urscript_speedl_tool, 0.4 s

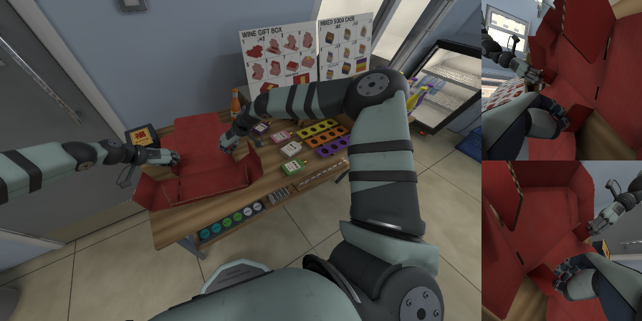R -34 487 443, 11 94 32, -96 19 -22, 3, tips 13 40 102, 22 50 103, 3 63 105, -10 63 102. L -274 492 367, -10 92 38, -96 1 -29, 2, tips 16 -43 101, 17 -52 104, 4 -63 105, -10 -63 102. Base. Camera 1369, 0 79 62, 100 0 0

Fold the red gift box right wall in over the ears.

speedl(in_tool([0.051, 0.008, 0.012, -0.04, -0.24, 0.05]), a=5) # right
rq_move(255) # right
set_thumb([0.000, 0.000, 0.000]) # right
set_index([0.000, 0.000, 0.000]) # right
set_middle([0.000, 0.000, 0.000]) # right
set_ring([0.000, 0.000, 0.000]) # right
speedl(in_tool([0.054, -0.004, 0.008, -0.01, -0.13, 0.00]), a=5) # left
rq_move(255) # left
set_thumb([0.000, 0.000, 0.000]) # left
set_index([0.000, 0.000, 0.000]) # left
set_middle([0.000, 0.000, 0.000]) # left
set_ring([0.000, 0.000, 0.000]) # left
set_base([0.000, 0.000, 0.002])
